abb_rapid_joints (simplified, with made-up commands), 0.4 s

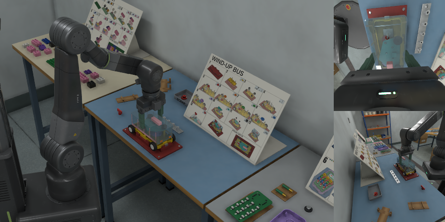R joints -32 19 101 0 60 96, 416 146 892, 0 0 -100, 89 45 0, 79. Torso joints 337. Base. Camera 130 -1336 1980, 19 80 -57, 97 -23 0
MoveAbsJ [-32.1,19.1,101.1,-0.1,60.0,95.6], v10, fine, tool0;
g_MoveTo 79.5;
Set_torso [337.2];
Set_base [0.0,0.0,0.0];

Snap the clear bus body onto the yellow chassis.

MoveAbsJ [-32.0,19.8,101.8,-0.1,58.6,95.6], v30, fine, tool0;
g_MoveTo 69.6;
